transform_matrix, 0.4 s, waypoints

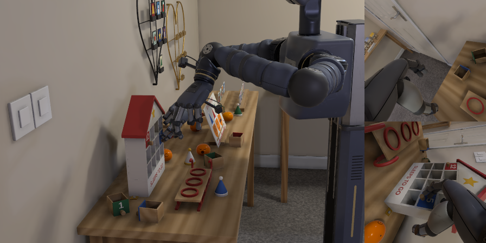R 548 -35 141, 66 -16 -73, 24 97 0, 72, tips 15 3 124, 24 90 125, 7 90 126, -10 40 66, -22 39 59. L 500 339 269, 0 0 -100, -71 -71 0, 72, tips 15 -3 124, 24 -90 125, 7 -90 125, -10 -40 66, -21 -39 59. Base. Camera 593 1575 667, -6 -96 -29, -100 7 -4
right matrix: -0.709 0.241 0.662 0.548 0.178 0.970 -0.163 -0.035 -0.682 0.002 -0.731 0.141; gripper: 0.072; thumb: 0.015 0.003 0.124; index: 0.024 0.090 0.125; middle: 0.007 0.090 0.126; ring: -0.010 0.040 0.066; little: -0.022 0.039 0.059
left matrix: 0.709 -0.705 0.000 0.500 -0.705 -0.709 -0.002 0.339 0.002 0.001 -1.000 0.269; gripper: 0.072; thumb: 0.015 -0.003 0.124; index: 0.024 -0.090 0.125; middle: 0.007 -0.090 0.125; ring: -0.010 -0.040 0.066; little: -0.021 -0.039 0.059
base: 0.000 0.000 0.000

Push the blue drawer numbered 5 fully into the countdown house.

right matrix: -0.707 0.246 0.663 0.538 0.180 0.969 -0.168 -0.033 -0.684 0.000 -0.730 0.142; little: -0.021 0.039 0.059
left matrix: 0.709 -0.705 0.000 0.502 -0.705 -0.709 -0.002 0.339 0.001 0.001 -1.000 0.268; little: -0.021 -0.040 0.060
